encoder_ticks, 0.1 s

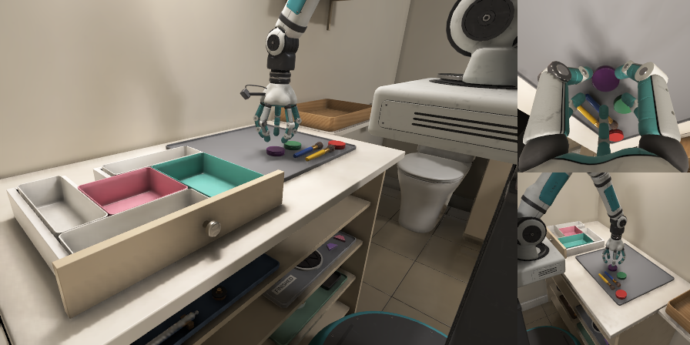R joints 1 30 119 1 31 88, 512 -1 867, 0 1 -100, 1 -100 -1, 64, tips 0 -40 147, 39 -13 147, 23 32 147, -23 33 147, -39 -13 147. Torso joints 694. Base. Camera -16 703 1103, 59 -71 -38, -76 -65 4
2055,2391,3404,2064,2396,3047,64,0,-40,147,39,-13,147,23,32,147,-23,33,147,-39,-13,147,694,0,0,2048

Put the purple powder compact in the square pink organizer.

2057,2421,3399,2049,2369,3058,65,0,-40,147,39,-13,147,24,32,147,-24,33,147,-39,-13,147,694,0,0,2048
